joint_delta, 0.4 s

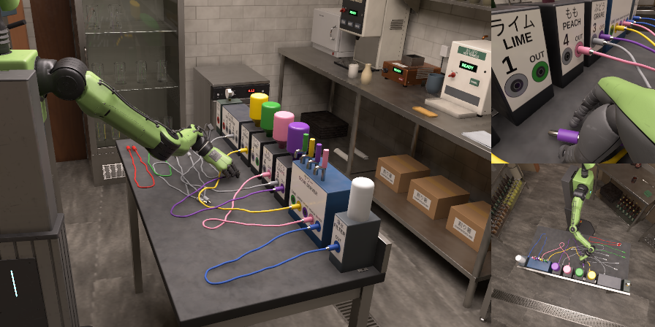R joints 5 48 65 -85 151, 340 -687 14, 28 -49 -82, -87 -50 0, 17, tips 16 24 124, 15 69 126, 6 43 74, -10 40 66. Torso joints 778. Base. Camera -1315 -414 845, 89 -17 -42, -17 -98 4

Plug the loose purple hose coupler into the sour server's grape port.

R501500497503499491t500506500i500492500m500500500r500500500 B500500500
